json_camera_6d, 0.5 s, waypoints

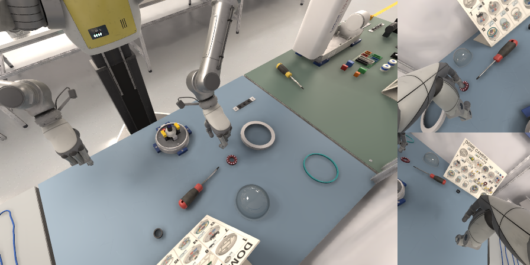R -364 78 656, 5 58 81, 58 64 -49, 22, tips 14 24 134, 16 77 135, 7 47 80, -11 43 71. L 65 31 757, 5 58 81, -61 -63 48, 23, tips 15 -24 126, 17 -79 128, 6 -47 79, -11 -43 70. Base. Camera 705, -4 -59 -81
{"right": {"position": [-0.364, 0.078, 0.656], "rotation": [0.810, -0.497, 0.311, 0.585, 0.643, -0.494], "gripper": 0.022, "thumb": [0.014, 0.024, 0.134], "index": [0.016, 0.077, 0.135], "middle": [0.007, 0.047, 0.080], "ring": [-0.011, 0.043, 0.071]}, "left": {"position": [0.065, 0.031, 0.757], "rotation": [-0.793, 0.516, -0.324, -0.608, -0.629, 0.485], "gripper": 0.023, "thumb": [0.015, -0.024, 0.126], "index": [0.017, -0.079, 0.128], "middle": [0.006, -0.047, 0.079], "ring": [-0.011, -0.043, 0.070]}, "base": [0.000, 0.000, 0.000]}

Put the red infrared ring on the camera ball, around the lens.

{"right": {"position": [-0.364, 0.078, 0.656], "rotation": [0.810, -0.497, 0.311, 0.585, 0.644, -0.494], "gripper": 0.022, "thumb": [0.014, 0.024, 0.134], "index": [0.016, 0.077, 0.135], "middle": [0.007, 0.047, 0.080], "ring": [-0.011, 0.043, 0.071]}, "left": {"position": [0.132, 0.061, 0.759], "rotation": [-0.638, 0.641, -0.427, -0.768, -0.492, 0.409], "gripper": 0.028, "thumb": [0.014, -0.019, 0.122], "index": [0.016, -0.083, 0.124], "middle": [0.007, -0.047, 0.081], "ring": [-0.011, -0.043, 0.071]}, "base": [0.000, 0.000, 0.000]}
